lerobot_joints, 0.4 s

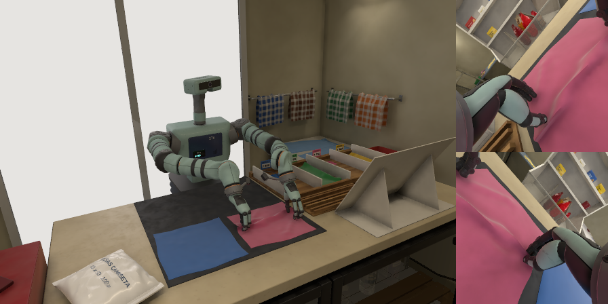R joints 92 32 -74 54 83 -75 72, 702 -104 7, 2 -1 -100, 100 -6 2, 0, tips 13 35 103, 17 47 104, 3 47 104. L joints 88 23 -54 42 75 -77 54, 719 89 11, 1 -1 -100, -100 7 -1, 38, tips 13 -13 105, 18 -62 105, 3 -65 106. Torso joints 264. Base. Camera 1540 -539 589, -86 40 -31, 43 90 -5
{"right_j1.pos": 92.2, "right_j2.pos": 31.9, "right_j3.pos": -73.6, "right_j4.pos": 54.4, "right_j5.pos": 82.9, "right_j6.pos": -74.9, "right_j7.pos": 72.4, "right_grip.pos": 0, "right_thumb_x.pos": 12.9, "right_thumb_y.pos": 34.8, "right_thumb_z.pos": 102.9, "right_index_x.pos": 17.0, "right_index_y.pos": 46.7, "right_index_z.pos": 103.9, "right_middle_x.pos": 2.9, "right_middle_y.pos": 47.5, "right_middle_z.pos": 104.2, "left_j1.pos": 87.9, "left_j2.pos": 23.5, "left_j3.pos": -53.6, "left_j4.pos": 42.2, "left_j5.pos": 74.7, "left_j6.pos": -76.6, "left_j7.pos": 54.3, "left_grip.pos": 47, "left_thumb_x.pos": 12.6, "left_thumb_y.pos": -12.8, "left_thumb_z.pos": 104.7, "left_index_x.pos": 17.8, "left_index_y.pos": -62.2, "left_index_z.pos": 105.4, "left_middle_x.pos": 3.2, "left_middle_y.pos": -64.8, "left_middle_z.pos": 105.7, "t1.pos": 263.8, "forward.pos": 0.0, "left.pos": 0.0, "turn_left.pos": 0.0}

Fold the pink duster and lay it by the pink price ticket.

{"right_j1.pos": 92.1, "right_j2.pos": 31.8, "right_j3.pos": -73.6, "right_j4.pos": 54.4, "right_j5.pos": 82.9, "right_j6.pos": -74.8, "right_j7.pos": 72.3, "right_grip.pos": 0, "right_thumb_x.pos": 14.9, "right_thumb_y.pos": 48.2, "right_thumb_z.pos": 97.3, "right_index_x.pos": 16.6, "right_index_y.pos": 38.3, "right_index_z.pos": 100.7, "right_middle_x.pos": 3.3, "right_middle_y.pos": 43.8, "right_middle_z.pos": 102.7, "left_j1.pos": 87.5, "left_j2.pos": 23.5, "left_j3.pos": -53.8, "left_j4.pos": 42.7, "left_j5.pos": 74.4, "left_j6.pos": -76.5, "left_j7.pos": 54.6, "left_grip.pos": 52, "left_thumb_x.pos": 12.6, "left_thumb_y.pos": -11.2, "left_thumb_z.pos": 104.7, "left_index_x.pos": 17.8, "left_index_y.pos": -66.0, "left_index_z.pos": 105.4, "left_middle_x.pos": 3.2, "left_middle_y.pos": -66.8, "left_middle_z.pos": 105.1, "t1.pos": 263.8, "forward.pos": 0.0, "left.pos": -0.1, "turn_left.pos": 0.0}
